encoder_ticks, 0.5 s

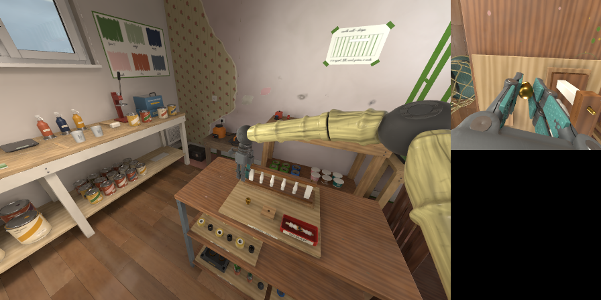R joints 117 7 60 84 -58 -69 -2, 766 144 914, -1 1 -100, 91 -40 -1, 23. Torso joints 530. Camera 137 29 1407, 83 28 -47, 32 -95 0
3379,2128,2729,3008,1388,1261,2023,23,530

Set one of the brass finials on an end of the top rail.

3336,2148,2819,2900,1337,1145,1406,17,531
